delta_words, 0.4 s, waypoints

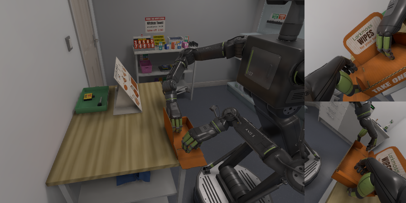R 119 597 716, 1 100 -3, 16 -3 -99, 59, tips 15 11 124, 21 89 125, 4 81 124, -12 80 121, -28 82 109. L 162 577 548, -30 95 -5, 94 30 18, 42, tips 15 -17 124, 21 -74 126, 4 -74 126, -13 -75 122, -28 -77 109. Base. Camera 1433, -1 52 85, 100 2 0

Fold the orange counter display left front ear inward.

R right 2 down 13 away 4 tipaway 2 close 15t501508499i500495500m500500501r500500500l500500500 L left 15 down 6 away 40 tipright 3 close 3t500497500i500500500m500500500r500500500l500500500 B500500500
